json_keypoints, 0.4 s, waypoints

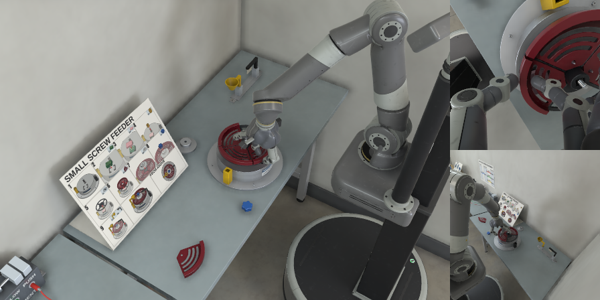R 403 185 118, 7 -11 -99, 93 -35 11, 18, tips 0 -22 175, 30 112 167, 0 20 178, -30 111 167. Base. Camera -129 1231 1415, 37 -57 -74, -84 -55 0
{"arm": {"points": [395.0, 198.3, 236.8, 385.7, 191.9, 115.8, 421.3, 178.4, 119.8], "thumb": [0.0, -22.0, 175.4], "index": [30.3, 111.8, 167.1], "middle": [0.0, 19.6, 178.0], "ring": [-30.3, 110.9, 167.1]}, "base": [0.0, 0.0, 0.000]}

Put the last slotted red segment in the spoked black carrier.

{"arm": {"points": [394.5, 203.5, 245.7, 385.1, 196.9, 124.7, 421.2, 183.8, 128.7], "thumb": [0.0, -21.8, 176.0], "index": [30.3, 124.0, 157.6], "middle": [0.0, 20.1, 178.2], "ring": [-30.3, 124.1, 157.9]}, "base": [0.1, 0.0, 0.000]}
